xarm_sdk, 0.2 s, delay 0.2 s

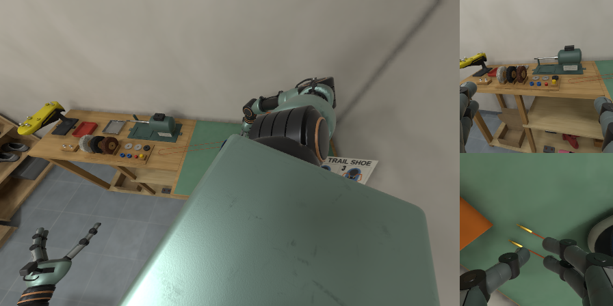R 270 -645 909, 5 -6 -100, 36 93 -4, 14, tips 0 -16 146, 12 15 147, -12 15 147. L 589 133 1075, 62 -76 -19, -79 -58 -20, 126, tips 0 75 145, 12 -74 147, -12 -74 147. Base. Head -62 57. Camera 85 -64 1649, 25 -48 -84, -89 -46 0
right.set_servo_cartesian([270.5, -645.1, 908.7, -177.6, 3.8, 159.1])
right.set_gripper_position(92)
right.move_thumb(0.0, -15.9, 145.7)
right.move_index(11.5, 14.9, 146.8)
right.move_middle(-11.5, 14.9, 146.7)
left.set_servo_cartesian([588.8, 133.0, 1074.8, -133.4, -73.7, -98.7])
left.set_gripper_position(850)
left.move_thumb(0.0, 75.2, 145.4)
left.move_index(11.5, -74.1, 146.5)
left.move_middle(-11.5, -74.1, 146.5)
base.move(0.0, 0.0, 0.0)
head.move(-62.4, 57.2)

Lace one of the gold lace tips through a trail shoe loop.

right.set_servo_cartesian([280.7, -667.3, 862.9, -179.7, 0.0, 166.5])
right.set_gripper_position(95)
right.move_index(11.5, 14.5, 146.9)
right.move_middle(-11.5, 15.3, 146.8)
left.set_servo_cartesian([588.6, 133.0, 1075.0, -133.1, -73.7, -99.0])
base.move(-0.1, -0.1, 0.0)
head.move(-62.3, 57.2)
